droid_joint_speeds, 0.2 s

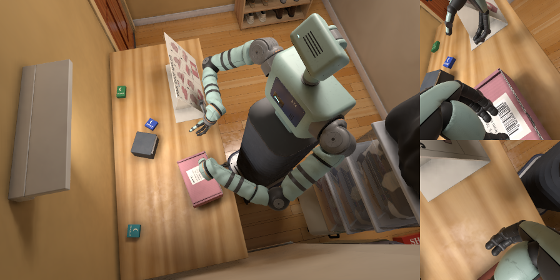R joints 32 43 -48 126 70 -120 -67, 414 -184 152, 88 -10 -47, -46 5 -88, 53, tips 13 6 105, 18 71 106, 3 72 106. L joints 54 23 -51 83 94 -92 0, 455 14 132, -2 24 -97, -10 97 24, 26, tips 13 -20 104, 18 -58 105, 3 -59 105. Torso joints 389. Base. Camera 575 314 1300, -17 -34 -93, -87 49 -2

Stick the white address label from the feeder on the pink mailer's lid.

[0.01, -0.01, -0.01, 0.00, 0.00, -0.01, 0.01, 0.34, 0.000, 0.000, 0.000, 0.000, 0.000, 0.000, 0.000, 0.000, 0.000, -0.06, 0.25, 0.13, 0.18, 0.08, 0.02, 0.05, 0.57, -0.001, 0.030, 0.001, 0.000, -0.030, 0.000, 0.000, -0.027, -0.003, 0.000, 0.000, 0.000, 0.00]
